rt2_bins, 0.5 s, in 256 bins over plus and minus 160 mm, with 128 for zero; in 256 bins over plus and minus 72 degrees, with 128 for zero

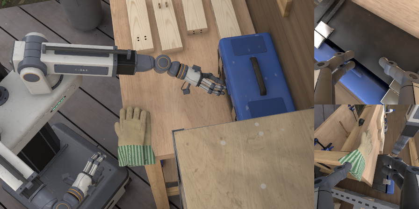R 429 36 967, -15 93 -34, -5 34 94, 60, tips 0 -39 145, 12 38 146, -12 38 146. L 620 543 991, 87 35 -34, -49 68 -55, 48, tips 0 34 145, 12 -32 147, -12 -31 147. Camera 1050 -245 2496, -34 34 -88, 80 59 -8

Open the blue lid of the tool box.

0 128 128 128 128 128 128 133 128 128 128 128 128 128 128 128 128 127 127 129 128 131 133 148 128 129 129 128 128 128 128 126 127
